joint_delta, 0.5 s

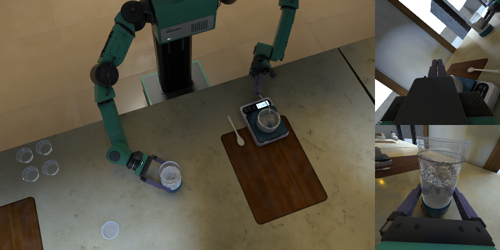R joints 73 49 -118 52 35 49 -129, 653 -250 60, 65 72 -24, 74 -67 0, 74. L joints 61 88 -101 117 -105 -45 126, 463 168 169, 84 -51 18, -23 -65 -73, 2. Torso joints 671. Camera 1028 -318 1363, -40 14 -91, 33 94 0

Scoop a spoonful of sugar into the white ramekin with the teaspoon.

R501499499499499500502494 L519482527521442621445498
